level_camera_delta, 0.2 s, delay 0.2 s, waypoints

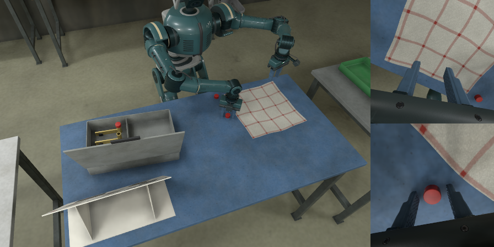R 253 1063 933, -1 100 0, 96 1 -29, 48. L 494 907 1077, 0 100 -1, -82 0 -57, 41. Base. Camera 1075, 1 77 63, 100 -2 0

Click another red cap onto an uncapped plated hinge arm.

R500500500500501500452 L500500500 B500500500
